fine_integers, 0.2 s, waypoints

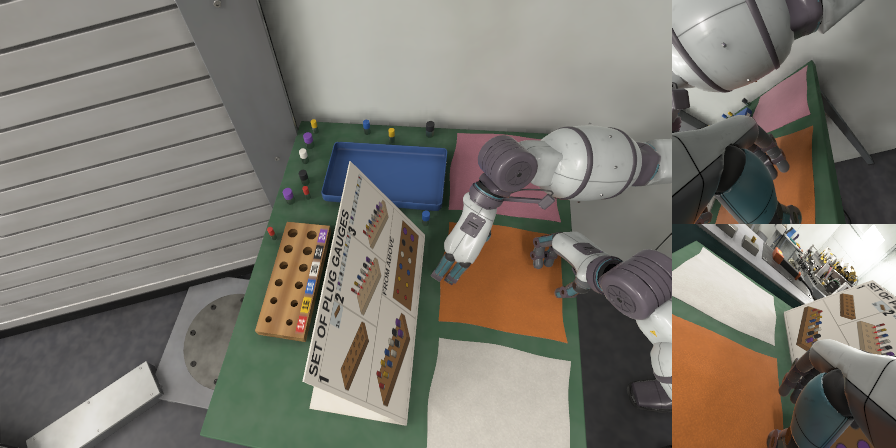R 765 -249 43, 16 -8 -98, 61 79 3, 48, tips 21 24 153, 30 92 155, 6 92 154. L 573 -199 43, 17 -1 -98, -19 98 -4, 48, tips 22 -24 153, 30 -92 155, 6 -92 154. Base. Camera 911 193 945, 10 -53 -84, -99 3 -14
76516,-24852,4273,9602,28032,-426,4806,2147,2378,15312,2971,9223,15477,590,9224,15449,57290,-19929,4290,-2899,29534,-376,4786,2158,-2399,15341,2969,-9208,15463,594,-9242,15427,0,0,0

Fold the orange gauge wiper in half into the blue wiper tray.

76510,-24836,3158,9612,28040,-335,4775,2150,2399,15312,2969,9184,15495,587,9221,15453,57287,-19926,3229,-2897,29530,-378,4784,2168,-2371,15345,2968,-9196,15383,597,-9278,15428,-6,7,3
